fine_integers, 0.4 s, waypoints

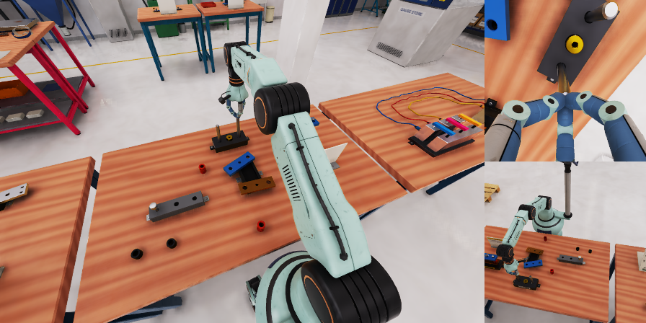R 674 -27 166, 0 0 -100, 100 -1 0, 0, tips 0 -8 147, 7 3 146, -6 4 147. Base. Head -20 52. Camera 39 184 658, 58 -21 -78, -35 -94 0
67423,-2650,16559,22270,22152,-29,0,0,-771,14661,663,348,14616,-633,366,14679,0,0,0,-3524,9006

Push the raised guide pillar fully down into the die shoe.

66688,-2789,16167,22300,22172,-101,0,0,-224,14363,-82,-42,14230,122,-79,14228,-4,8,-1,-3526,9000
